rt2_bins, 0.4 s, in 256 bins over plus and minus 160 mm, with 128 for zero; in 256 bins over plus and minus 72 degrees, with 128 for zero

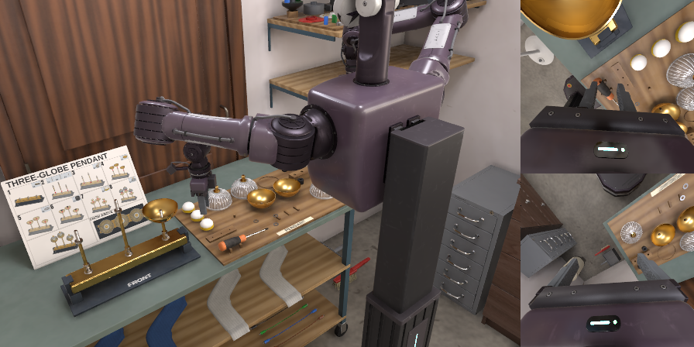R 424 -370 364, -7 -3 -100, 48 88 -6, 110. L 483 245 167, -1 0 -100, 77 -64 0, 36. Base. Camera -572 752 933, 72 -50 -49, -59 -81 -4

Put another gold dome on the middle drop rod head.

0 128 128 128 128 128 128 0 128 127 123 128 128 128 172 128 128 128
